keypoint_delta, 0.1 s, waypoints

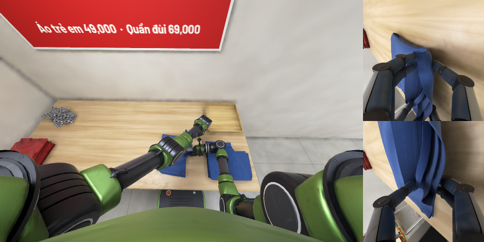R 42 871 279, -70 71 0, 71 70 1, 28, tips 0 -23 146, 12 22 147, -12 22 147. L 42 873 417, -71 71 0, 71 71 0, 28, tips 0 23 145, 12 -22 147, -12 -22 147. Base. Head 0 57. Camera 1719, 0 84 54, 100 0 0

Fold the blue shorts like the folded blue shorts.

R499500500499497500505503500t500500500i500500500m500500500 L500500500503503500497497500t500500500i500499500m500499500 B500442500 E499500
